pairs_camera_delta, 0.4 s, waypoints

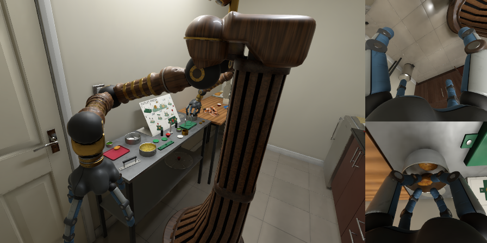R 86 -79 1908, -37 75 54, -92 -24 -30, 40, tips 0 -30 179, 30 0 179, 0 30 179, -30 0 179. L -258 274 564, -6 92 39, 32 -36 88, 195, tips 0 110 179, 110 0 179, 0 -110 179, -110 0 179. Base. Camera 731, 6 -92 -40

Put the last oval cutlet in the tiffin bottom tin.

R: position x=+0 y=-115 z=-65 rotation rx=-0.1 ry=-0.1 rz=-0.7 grip=+1 thumb thumb_x=+0 thumb_y=+0 thumb_z=+1 index index_x=+0 index_y=+0 index_z=+0 middle middle_x=+0 middle_y=+0 middle_z=+0 ring ring_x=+0 ring_y=+0 ring_z=+0 | L: position x=+0 y=+0 z=+0 | base forward=+0 left=+0 turn_left=+0.0
